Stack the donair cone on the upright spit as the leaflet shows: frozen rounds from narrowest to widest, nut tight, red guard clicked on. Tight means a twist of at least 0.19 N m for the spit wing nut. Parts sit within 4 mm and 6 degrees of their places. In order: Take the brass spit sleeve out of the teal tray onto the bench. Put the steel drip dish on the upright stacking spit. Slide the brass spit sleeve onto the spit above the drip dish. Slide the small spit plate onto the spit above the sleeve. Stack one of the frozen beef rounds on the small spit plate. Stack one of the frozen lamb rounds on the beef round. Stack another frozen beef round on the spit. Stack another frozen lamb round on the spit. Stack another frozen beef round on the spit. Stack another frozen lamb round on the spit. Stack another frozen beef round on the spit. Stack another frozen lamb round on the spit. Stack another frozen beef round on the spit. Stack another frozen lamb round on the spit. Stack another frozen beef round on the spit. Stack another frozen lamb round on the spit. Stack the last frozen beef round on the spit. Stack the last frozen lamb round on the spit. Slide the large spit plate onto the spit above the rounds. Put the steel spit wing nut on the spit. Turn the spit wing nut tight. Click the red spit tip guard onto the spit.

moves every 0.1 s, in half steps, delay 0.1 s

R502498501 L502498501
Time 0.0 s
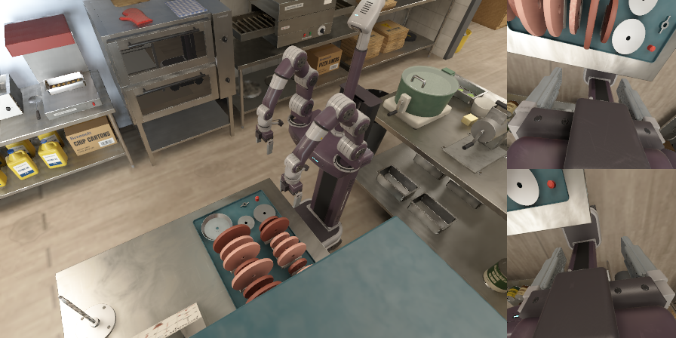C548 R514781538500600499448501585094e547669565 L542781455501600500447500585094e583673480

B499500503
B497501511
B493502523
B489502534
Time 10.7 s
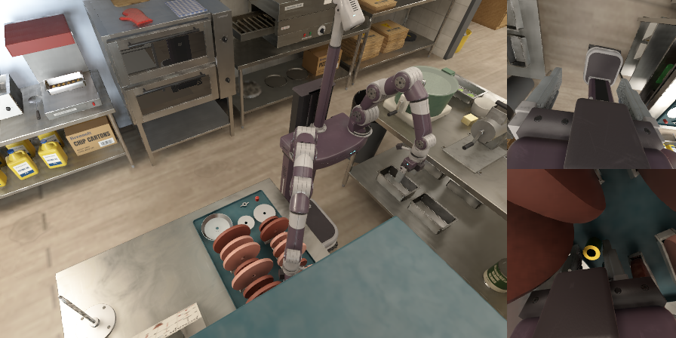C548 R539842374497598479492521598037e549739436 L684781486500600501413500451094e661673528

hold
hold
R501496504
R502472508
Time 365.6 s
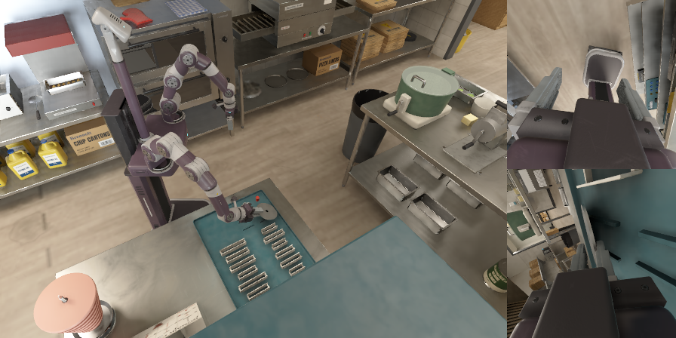C548 R512836473575551543455586475018e438749470 L466796604499600500500500400094e420686604

R501498504
hold
hold
R498498500500500500482
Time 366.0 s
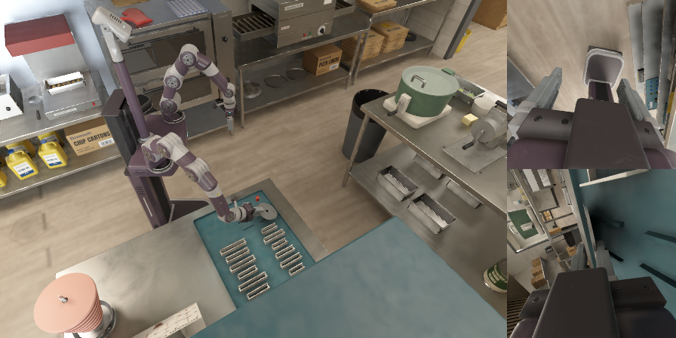C548 R512836473575550543457587475018e438750470 L466796604499600500500500400094e420686604

hold
hold
hold
R496496501
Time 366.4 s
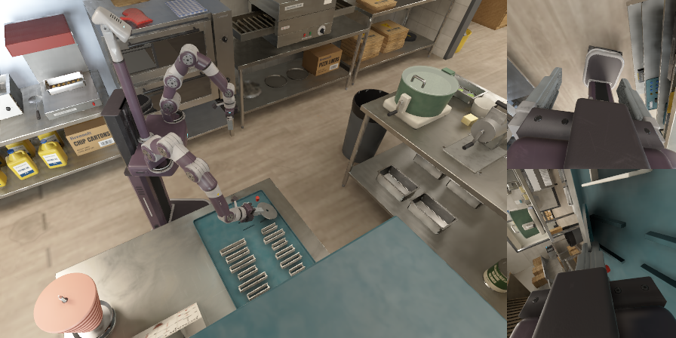C548 R512835473576549543458587476004e438750470 L466796604499600500500500400094e420686604

R494470500
R490438494499502502500
R476426471500510498500
R462430448501518496500
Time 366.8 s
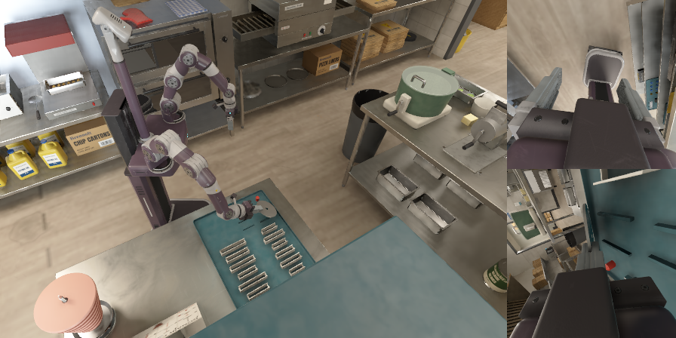C548 R511827472576550541456586476004e437743470 L466796604499600500500500400094e420686604

R450444428500524494500
R446454417500530492500
R443460414500532492500
R439462415500532494500
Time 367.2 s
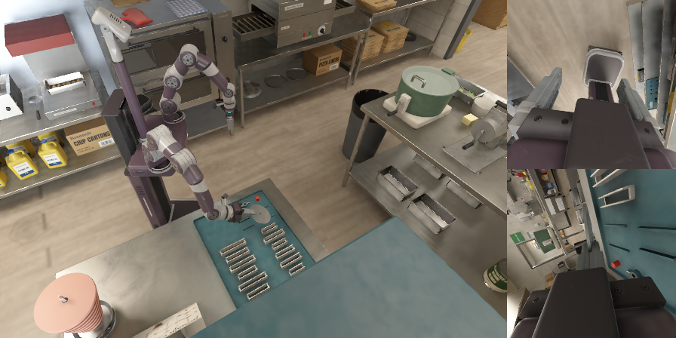C548 R498815453586546522456589486004e424730465 L466796603499600500500500400094e420686604

R436462413499534494500e445474487
R435462416498534492500e446478491
R432462419498532492500e448478491
R429460417498532492500e448478491
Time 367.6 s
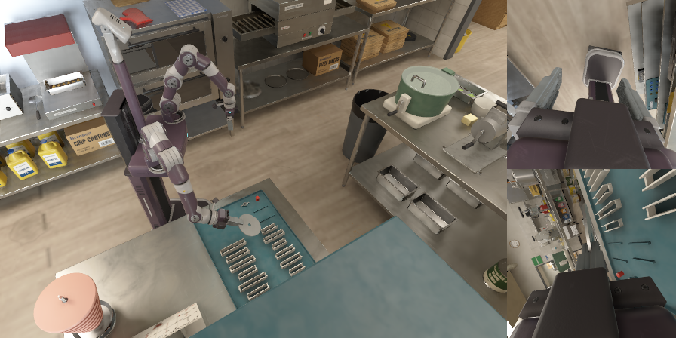C548 R486809436591542503458591495004e415726463 L466796604499600500500500400094e419687604

R427462418498534492500e451478496
R424462420499534494500
R422462423497532495500
R420462423496532493500
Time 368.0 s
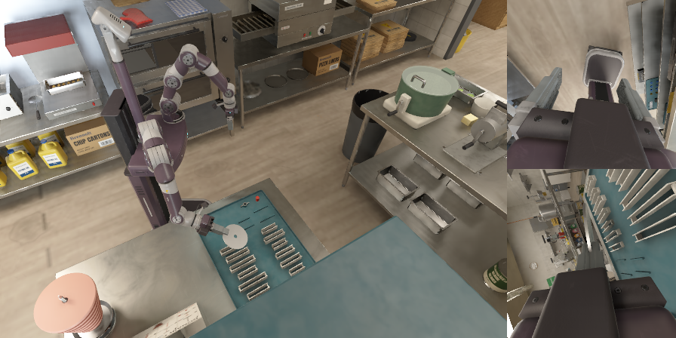C548 R468800417590538477462593505004e402720461 L466796604499600500500500400094e420687604

R419464426496532493500
R416464429496530493500
R414462429496530493500
R412462432496530493500
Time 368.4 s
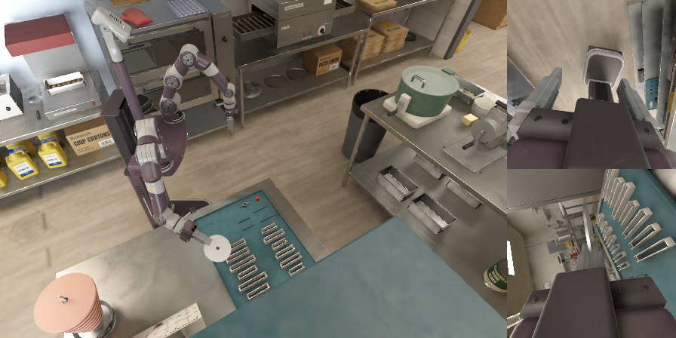C548 R450793401584532457469595510004e392716461 L466796603499600500500500400094e420687604

R411462434494530493500
R409462435494530493500
R407462437495530495500
R404462440495530495500
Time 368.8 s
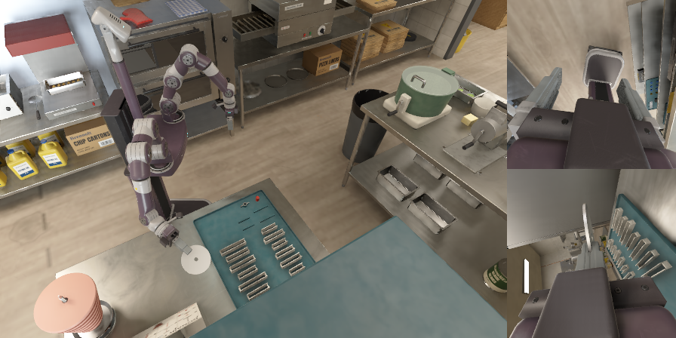C548 R430786386574527439476596513004e384714461 L466796603499600500500500400094e420687604

R403462442494528493500e467498507 Le500500500
R403462444494528493500
R402464449494528493500
R401464451493528496500
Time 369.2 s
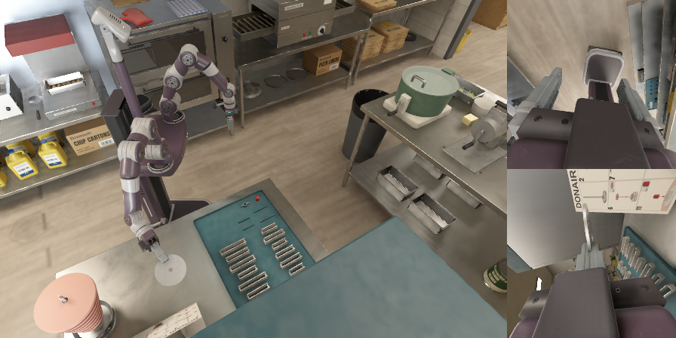C548 R409779374561522424483598514004e377713461 L466796603499600500500500400094e420686604

R399462452493526496500
R397462454492526494500
R396462457492526494500
R394462459493526496500
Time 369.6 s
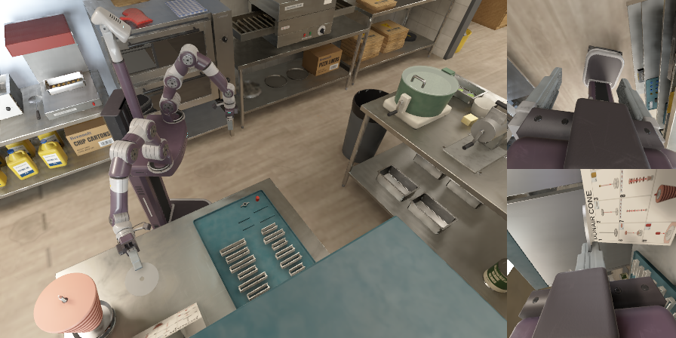C548 R390772365549516414489599512004e372713461 L466796603499600500500500400094e420687604

R394464463493524496500
R394462465493524496500
R393462468493524496500
R391462470493524496500
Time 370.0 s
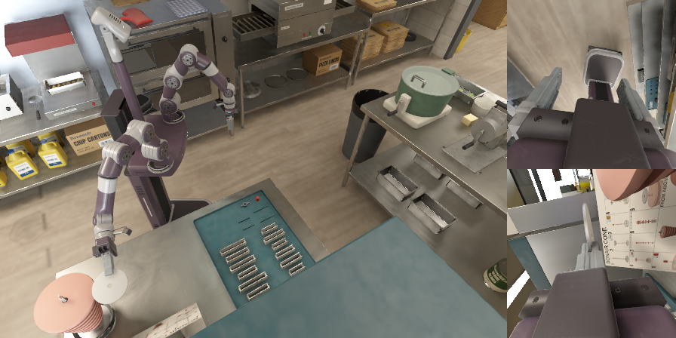C548 R365764356532511406494599509004e363714459 L466796604499600500500500400094e420687604

R392462474490522494500
R391462477491522496500
R391466478491522496500
R400474480493522496500
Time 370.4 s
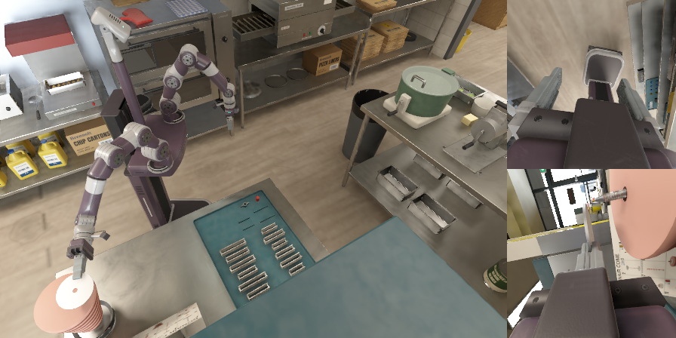C548 R344758350519505402498600505004e358715458 L466796603499600500500500400094e420687604

R433504488495516497500
R468532498e487538491 Le500500502
R492528502
hold
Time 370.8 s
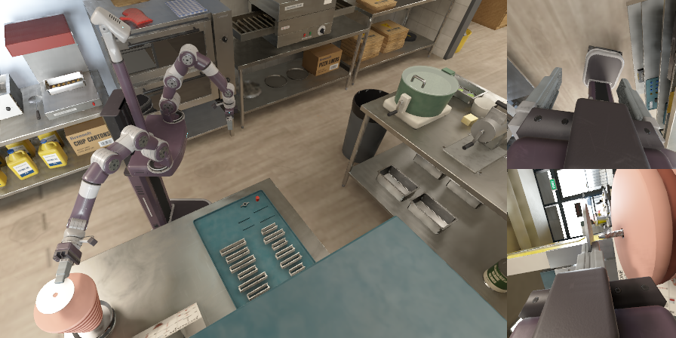C548 R332761348510502401500600502004e353722456 L466796603499600500500500400094e420686604

hold
R500496502498500500500
hold
hold
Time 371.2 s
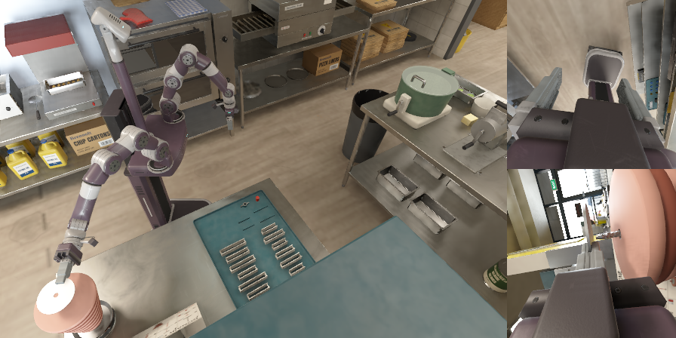C548 R332761348510502401500600502004e353722456 L466796604499600500500500400094e420686604

R503510505496500499500
R506522507
R505530505500500500500
R503532503506500500500
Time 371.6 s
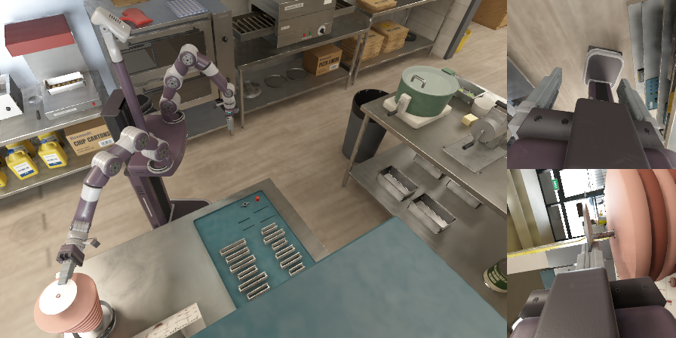C548 R333766348510501401500600501004e352725455 L466796603499600500500500400094e420686604

R503528503513500501500
R500520502515500502500
R500508502
hold
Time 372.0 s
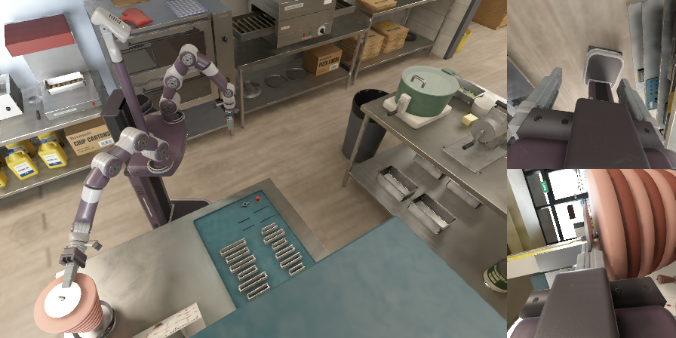C548 R333771348510509401499600509004e352725455 L466796604499600500500500400094e420686604

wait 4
R501496504
hold
hold
R500496502
hold
R500496502500500500510
R500496502500500500506
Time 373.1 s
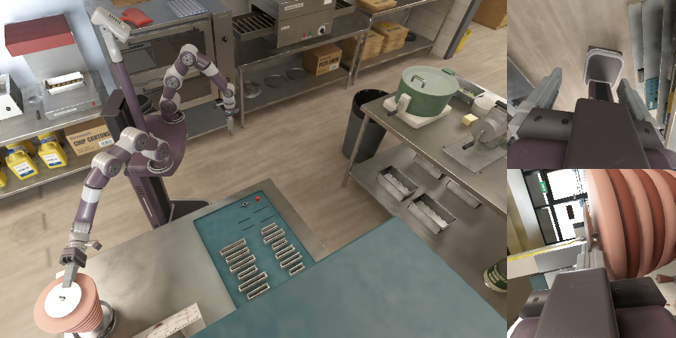C548 R333771348510509401499600509004e352725455 L466796603499600500500500400094e420686604

hold
hold
R501498504
R500498515508500500500
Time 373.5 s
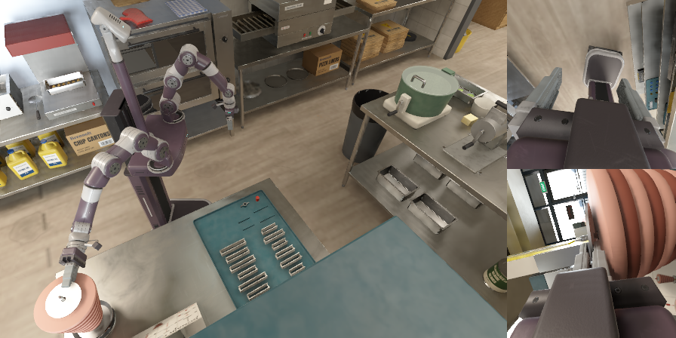C548 R333771349510510401499600510009e353724455 L466796603499600500500500400094e420686604

R496498526515500502500
R494496533519500503500
R494498533521500501500
R495498528519500501500
